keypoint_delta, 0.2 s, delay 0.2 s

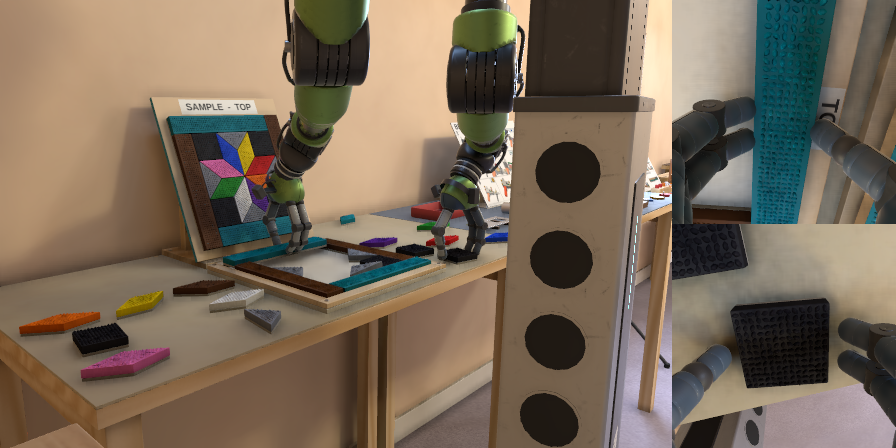R 254 288 1171, 1 100 0, 82 0 57, 70, tips 0 -44 146, 12 43 147, -12 43 147. L -105 273 1162, -2 100 -2, -71 0 70, 34, tips 0 26 145, 12 -26 146, -12 -26 146. Base. Camera 303, 0 20 98, 100 0 0

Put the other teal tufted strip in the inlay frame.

R500501500496500498504500503t500500500i500500500m500501500 L498505500511500490490500510t500491497i500508498m500508498 B500500500
